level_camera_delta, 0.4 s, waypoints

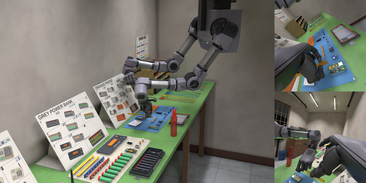R -15 523 1796, 38 68 -62, -24 -58 -78, 57, tips 15 -2 125, 25 97 126, 5 43 74, -11 40 66, -27 37 60. L 57 687 1669, 3 100 -1, -24 0 -97, 0, tips 15 -34 108, 22 -55 109, 5 -45 63, -12 -43 55, -28 -41 51. Base. Camera 758, -1 30 96, 100 2 0

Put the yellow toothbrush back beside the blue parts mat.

R498508507495510490476t500517484i498484487m500500500r500500500l500500500 L496458515518483492499t503487493i499512492m500501501r500501500l500500500 B500500500
